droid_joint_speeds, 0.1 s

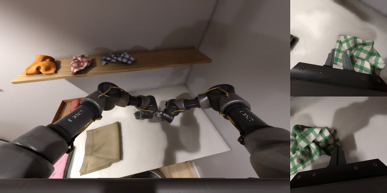R joints 73 17 -121 91 -39 -49 -25, 572 -142 814, 57 0 -82, -1 -100 -1, 2. L joints 75 -10 -119 71 -76 -38 28, 559 49 843, 50 28 -82, 49 -87 0, 24. Torso joints 833. Base. Head 0 48. Camera 129 0 1527, 67 0 -74, 0 -100 0

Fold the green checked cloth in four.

[0.00, 0.00, 0.00, 0.00, -0.01, 0.00, 0.01, 0.97, -0.03, 0.03, -0.05, 0.23, 0.01, -0.12, 0.05, 0.78, 0.000, 0.000, 0.000, 0.00, 0.00, 0.00]
